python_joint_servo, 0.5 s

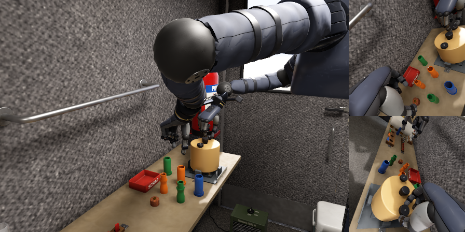R joints 41 39 -66 98 69 -50 -27, 470 -83 913, 0 0 -100, 30 95 0, 12, tips 15 27 124, 15 65 125, 6 43 74, -10 40 65, -21 39 59. L joints 70 69 -105 128 27 -44 62, 423 223 977, 0 0 -100, -92 39 0, 29, tips 15 -17 124, 15 -77 125, 6 -44 74, -10 -40 66, -21 -39 60. Torso joints 846. Base. Camera -20 852 1305, 57 -78 -27, -81 -58 -2
right.servo_j([0.709, 0.685, -1.148, 1.702, 1.198, -0.881, -0.476])
right.gripper.move(0.012)
right.move_thumb(0.015, 0.027, 0.124)
right.move_index(0.015, 0.065, 0.125)
right.move_middle(0.006, 0.043, 0.074)
right.move_ring(-0.010, 0.040, 0.065)
right.move_little(-0.021, 0.039, 0.059)
left.servo_j([1.222, 1.210, -1.840, 2.226, 0.475, -0.776, 1.076])
left.gripper.move(0.029)
left.move_thumb(0.015, -0.017, 0.124)
left.move_index(0.015, -0.077, 0.125)
left.move_middle(0.006, -0.044, 0.074)
left.move_ring(-0.010, -0.040, 0.066)
left.move_little(-0.021, -0.039, 0.060)
torso.move(0.846)
base.move(0.000, 0.000, 0.000)

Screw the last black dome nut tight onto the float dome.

right.servo_j([0.382, 0.524, -0.916, 1.929, 0.213, -1.213, 0.704])
right.gripper.move(0.000)
right.move_thumb(0.017, 0.042, 0.120)
right.move_index(0.017, 0.052, 0.121)
right.move_middle(0.006, 0.043, 0.068)
right.move_ring(-0.010, 0.040, 0.060)
right.move_little(-0.020, 0.039, 0.055)
left.servo_j([1.223, 1.213, -1.840, 2.226, 0.477, -0.774, 1.074])
left.move_middle(0.007, -0.043, 0.075)
